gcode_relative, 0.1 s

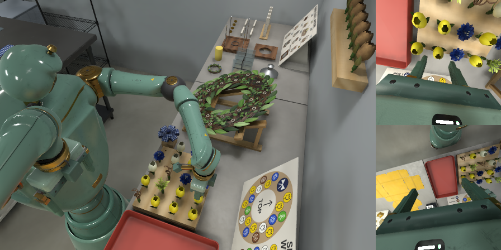R 308 -165 432, 0 0 -100, 0 100 0, 110. L 544 80 140, -6 1 -100, -1 100 1, 54. Base. Camera 662 -338 971, -24 62 -75, 94 35 -1

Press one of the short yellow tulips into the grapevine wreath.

T2 G91 G1 X0.7 Y0.4 Z-1.8
